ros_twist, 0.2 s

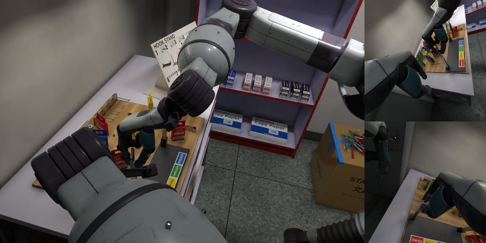R 705 160 207, 4 17 -99, 99 -13 2, 0, tips 23 43 153, 26 71 155, 9 56 79. L 711 332 252, 0 0 -100, -57 82 0, 11, tips 21 -36 153, 23 -81 155, 9 -54 93. Base. Camera 482 660 756, 16 -78 -60, -96 -26 8

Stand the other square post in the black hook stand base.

right_twist: {linear: {x: 0.000, y: -0.004, z: -0.024}, angular: {x: 0.00, y: 0.00, z: 0.00}}
right_gripper: {position: 0.000}
right_thumb: {thumb_x: 0.000, thumb_y: 0.000, thumb_z: 0.000}
right_index: {index_x: 0.000, index_y: 0.000, index_z: 0.000}
right_middle: {middle_x: 0.000, middle_y: 0.000, middle_z: 0.000}
left_twist: {linear: {x: 0.000, y: 0.000, z: 0.000}, angular: {x: 0.00, y: 0.00, z: 0.00}}
left_gripper: {position: 0.012}
left_thumb: {thumb_x: 0.000, thumb_y: 0.000, thumb_z: 0.000}
left_index: {index_x: 0.000, index_y: 0.000, index_z: 0.000}
left_middle: {middle_x: 0.000, middle_y: 0.000, middle_z: 0.000}
cmd_vel: {linear: {x: 0.000, y: 0.000}, angular: {z: 0.00}}
